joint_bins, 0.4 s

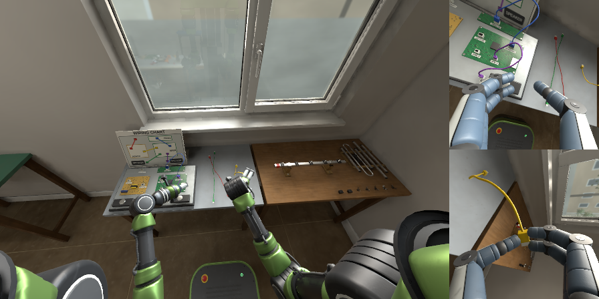R joints -27 -4 121 -24 -102 53, 526 -168 993, 76 -51 -40, 33 -22 92, 9, tips 0 -14 129, 12 13 130, -12 13 130. L joints 13 -15 125 53 -75 82, 504 205 955, 62 -5 -78, 21 -95 23, 31, tips 0 24 145, 12 -24 147, -12 -23 146. Torso joints 664. Base. Camera 111 -5 1668, 67 -5 -74, -7 -100 0

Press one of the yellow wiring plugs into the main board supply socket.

117 122 134 91 149 99 0 128 128 128 128 128 128 128 128 128 128 128 128 128 128 128 63 128 128 128 128 128 128 128 128 128 128 128 128 128
